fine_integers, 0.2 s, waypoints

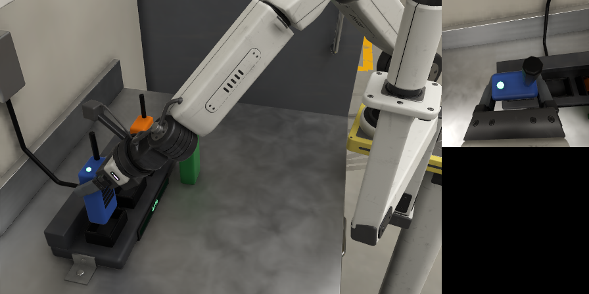R 552 435 161, 79 15 -59, 18 -98 0, 54. Camera 111 872 674, 33 -72 -61, -91 -42 0
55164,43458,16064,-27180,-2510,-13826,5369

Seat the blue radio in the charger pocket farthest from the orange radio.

55119,43322,14412,-27150,-2554,-13827,4355
